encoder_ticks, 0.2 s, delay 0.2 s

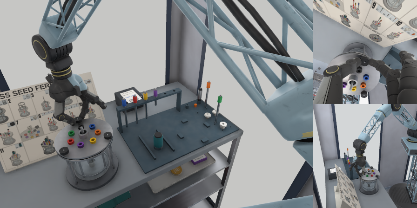R joints -34 47 9 84 -11 49 92, 659 482 196, 2 -3 -100, 71 -71 3, 19, tips 0 -22 174, 30 103 173, 0 20 176, -30 104 172. Torso joints 647. Camera 2 285 690, 81 -12 -58, -16 -99 -1
1663,2587,2148,3008,1923,2609,3096,19,0,-22,174,30,103,173,0,20,176,-30,104,172,647

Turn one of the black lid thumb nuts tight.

1646,2587,2121,3004,1950,2613,3183,4,0,9,158,30,95,176,0,-27,148,-30,95,176,647
